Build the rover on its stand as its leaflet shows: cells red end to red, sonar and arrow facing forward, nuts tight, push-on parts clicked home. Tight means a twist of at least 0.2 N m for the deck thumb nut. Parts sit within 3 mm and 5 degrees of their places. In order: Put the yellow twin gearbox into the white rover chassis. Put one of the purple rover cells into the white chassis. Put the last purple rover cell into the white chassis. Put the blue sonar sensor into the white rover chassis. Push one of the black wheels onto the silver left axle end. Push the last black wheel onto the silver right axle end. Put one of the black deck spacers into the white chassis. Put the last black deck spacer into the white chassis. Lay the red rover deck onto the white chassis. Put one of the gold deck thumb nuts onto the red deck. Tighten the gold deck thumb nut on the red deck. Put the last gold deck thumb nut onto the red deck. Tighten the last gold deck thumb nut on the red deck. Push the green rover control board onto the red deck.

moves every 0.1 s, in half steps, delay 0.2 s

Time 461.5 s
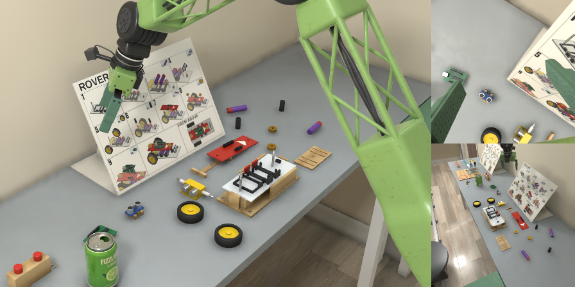C532 R442692576463593497486498599104e539576510

hold
B500501495
B500505482
B500511465
B499516450
B498518440
B498520434
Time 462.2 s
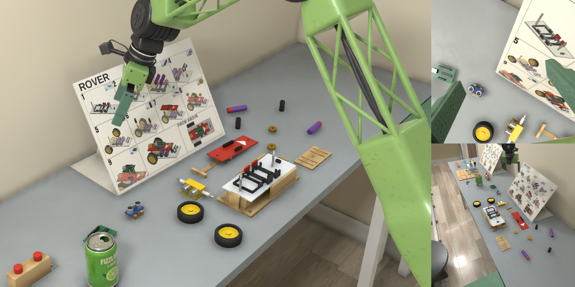C532 R451692587463593500494497600104e542576513

B497520434
B495518439
B496514449
B497510463
B498505480
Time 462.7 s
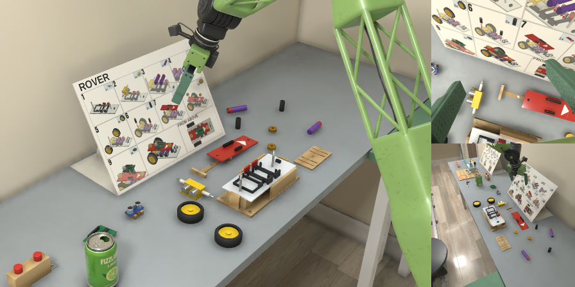C532 R488692616463593509517498598104e559576523

hold
hold
hold
hold
hold
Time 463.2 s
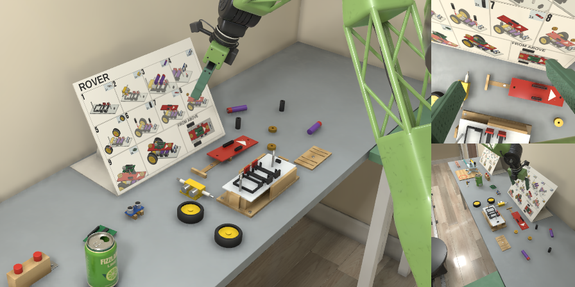C532 R497692621464593511522498597104e565576525

hold
R500504496499494502462
R499512488498486504500
R498526477496472507500
R497542461495460511500
R497560447493452514500
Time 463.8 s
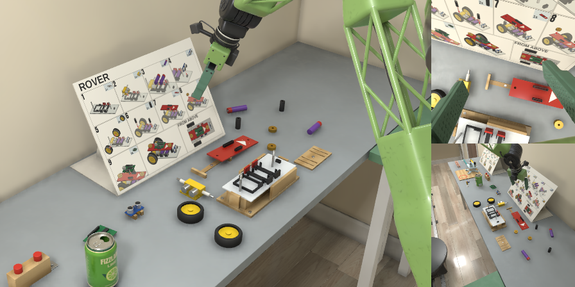C532 R497693620462592508518498598089e565576525

R498570437493448514500
R500580428494444517500
R501588420491438518500
R501592420491436518500
R499594421491438518500
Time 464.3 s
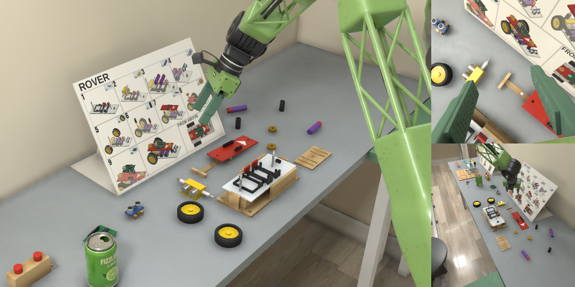C532 R497710605453587484473503596066e564582533

R500584428493444514500
R497570443494454513500
R495552460494468508500
R494538477496484503500
R495522488
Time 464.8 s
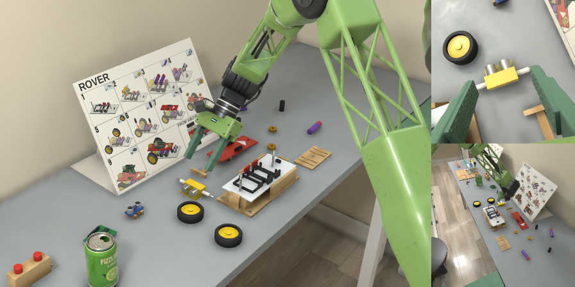C532 R496733585457578454427500568066e557597545

R498508495500498500500
hold
hold
R500500500
R498506499
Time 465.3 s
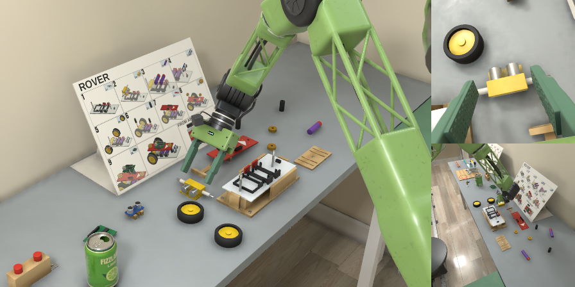C532 R495738582460577450422500562066e554601548

R496514496
R493520492500502500500
R493522492
R495520493
R496514496
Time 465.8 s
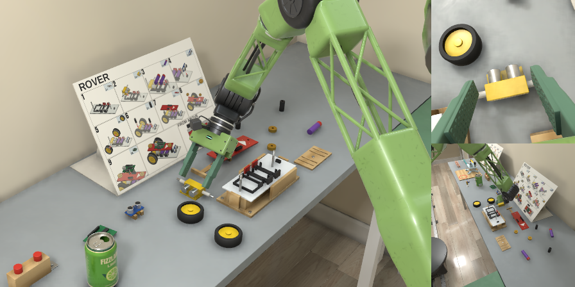C532 R494741581459577450422500563066e552602548

R497506496
hold
hold
hold
R500500500500500500460
R500500500500500500460
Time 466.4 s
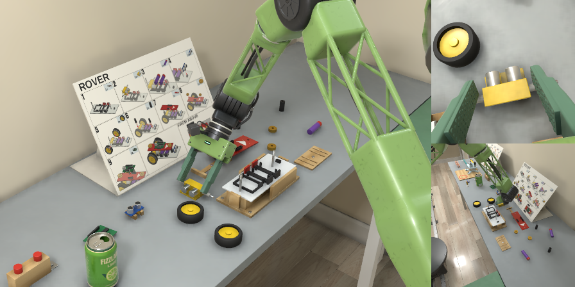C532 R494744580459577450422500563066e551604549

R500500500500500500460
R500500500500500500460
R500500500500500500490
R500500500500500500490
R500490500500500500490
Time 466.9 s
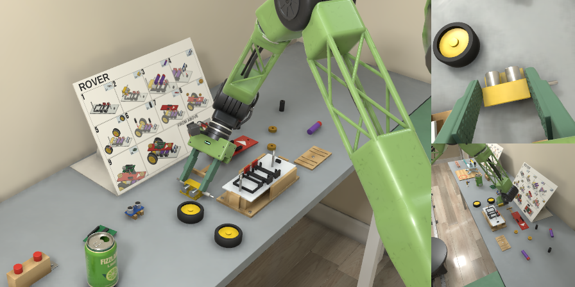C532 R494744580459577450422500563053e551604549

R500472500
R502454501501512498500
R503442504501534494500
R506438505500554491500
R508442506497566487500
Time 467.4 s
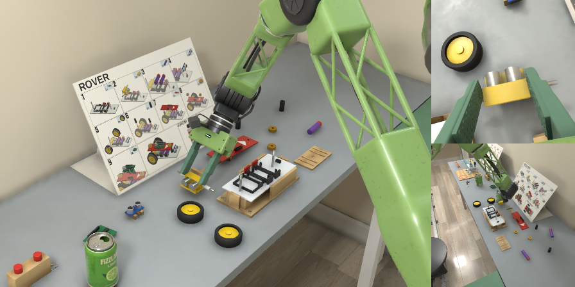C532 R494737580457577453427501569053e553600546

R513450506495574487500
R516456503493576488500
R519460503492576489500
R521466503491576491500
R524470501491576491500
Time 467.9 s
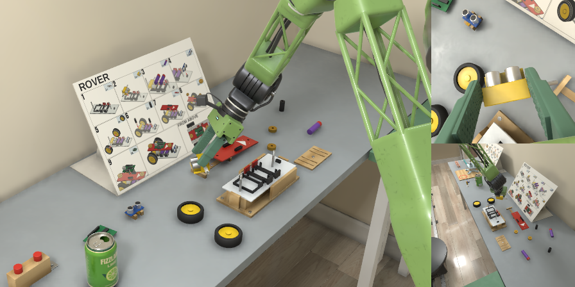C532 R497723582445582483485510598053e562581531

R526476502488576492500
R527478500487576494500
R529480501488576496500
R531484500494574495500
R536488500497572492500
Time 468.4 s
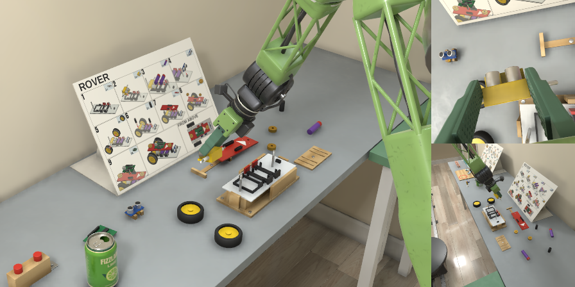C532 R504716582449585514555520581053e567569515

R537490498508556484500
R537492498520532474500
R536498500525522468500
R540502500523530467500
R539504497518546478500
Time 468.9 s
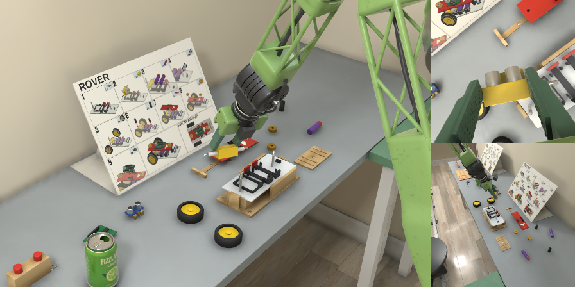C532 R514713582475588541589505545053e566562502

R537508494512562493500
R535512493512572504500
R532516494513576506500
R530522493513574504500
R526530493514572503500
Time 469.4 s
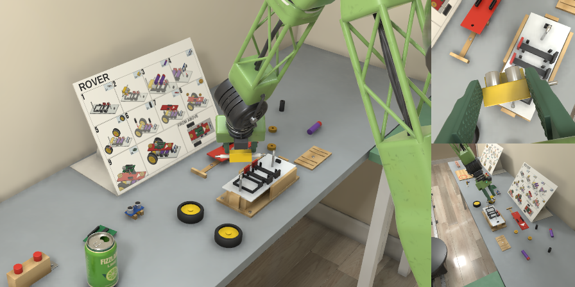C532 R524715581510583555599493493053e557563498

R521536495514562503500
R515542496511546501500
R510542498507528499500
R503538499503512499500
R500526500
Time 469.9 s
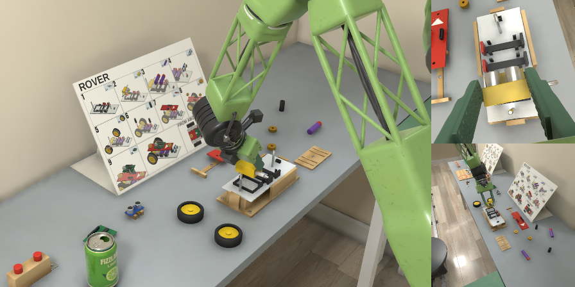C532 R531723579538577551580500440053e544572505

hold
R498502499
hold
hold
R502502501505500507500
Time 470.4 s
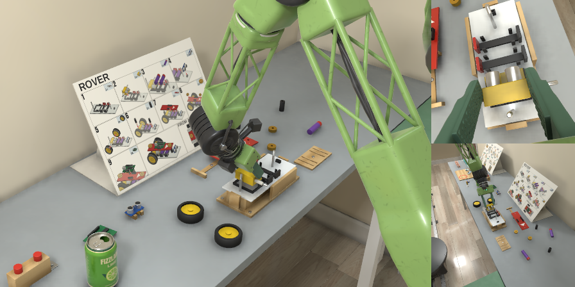C532 R531728579540577550579500438053e540576508

R502504501511500514500
R500506500508498511500
R500506500
hold
R503502499
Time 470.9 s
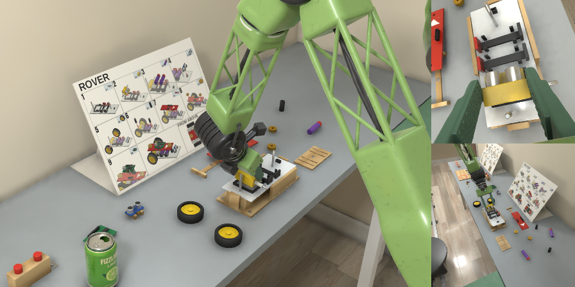C532 R531729579534576555579508439053e541575508

R501502498499500497500
R501500498496500496500
R500500500496502496500
R500502500496502494500
R499504502495500493500
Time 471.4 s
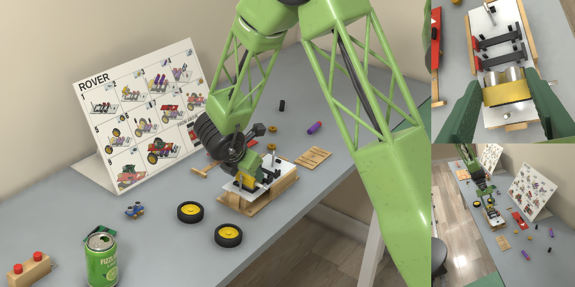C532 R531729579536577553579506439053e541576509

R499504502495500493500
hold
hold
R501498498
hold
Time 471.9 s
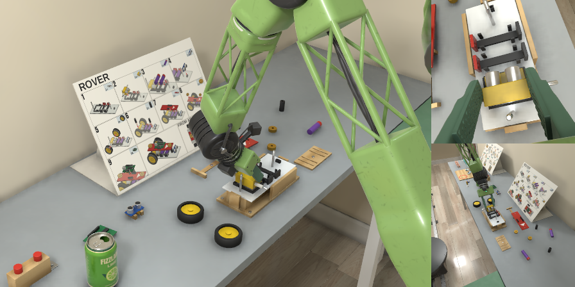C532 R531730579540577550578499438053e539578510

R500500500499500502500
R500500500489500508500
R499502502482500514500
R501504503488500512500
R499506502
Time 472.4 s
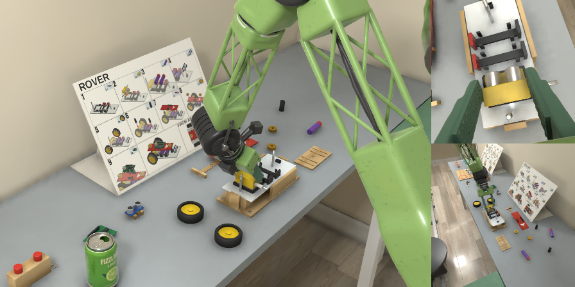C532 R531730579537580546578499438053e541577510

R500504500
hold
R501500503504500497500
R499500502507500495500
R500500500508498493500
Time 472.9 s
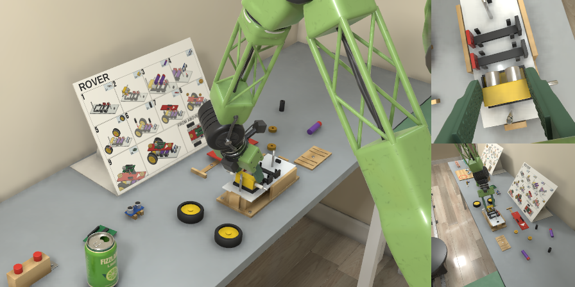C532 R531731579534583544579500438053e543576511

R500500500508500493500
R500502500508500493500
R498504499507500495500
hold
R500500500503500499500
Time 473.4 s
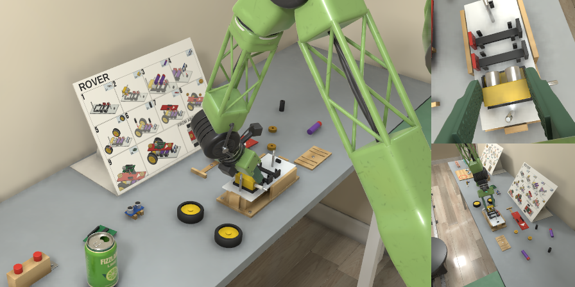C532 R531732579539578549579500438053e540578511

hold
hold
R501504498
R501508498
R498510499
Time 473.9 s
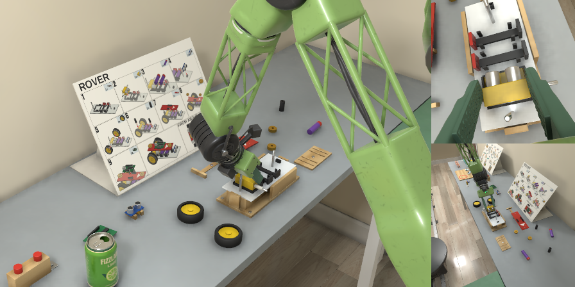C532 R531732579540577551579500438053e538579511

R498512499
hold
hold
R500506500
R500500500497500501500
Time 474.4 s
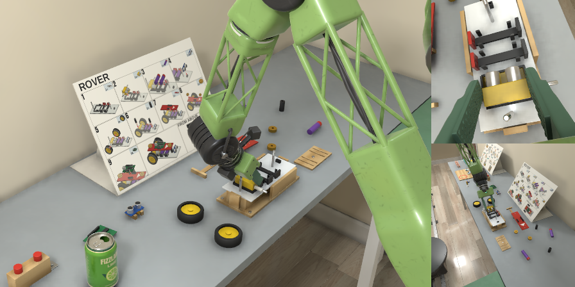C532 R531733579540576551579500438053e537579511

hold
hold
R500500500500500500510
R500500500500500500509
hold
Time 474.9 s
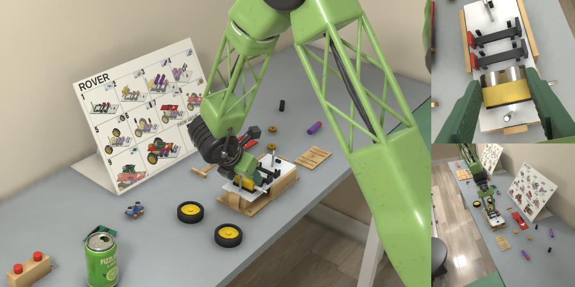C532 R531733579540576551579500438053e538579511

hold
R500498500
R500482500
R503464504
R514446520497498501500
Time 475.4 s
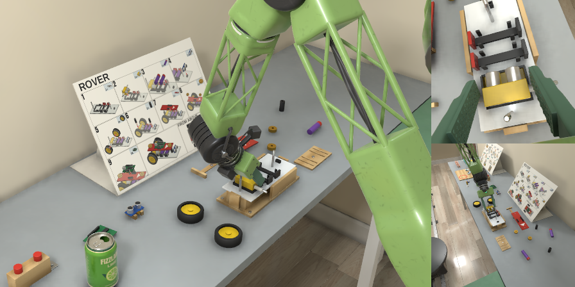C532 R531732579540576551579500438062e538579511

R527440545496498503500
R544452573496498503500
R556474594496498503500
R562490604496498503500
R564496605496498503500
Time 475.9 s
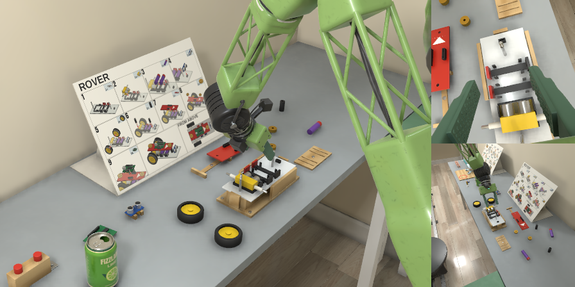C532 R538719591538578549580500439062e549572509

R564504605496498503500
R566510606498498504500
R564510605499498502500
R562516604499498502500
R562522604498498504500
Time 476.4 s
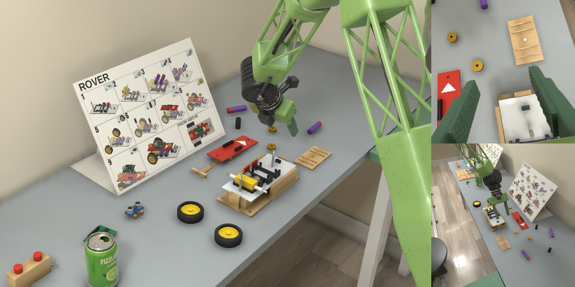C532 R556720620535581547580500440062e563576525

R565524603498498504500
R563530602497498501500
R560536601497496501500
R556544594498496504500
R551552586498498504500
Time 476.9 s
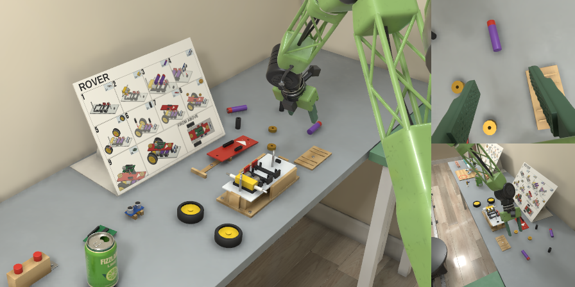C532 R573726648533583545581499442062e575587543

R541556567
R528554547499498502500
R515544528
R508532515
R502516505
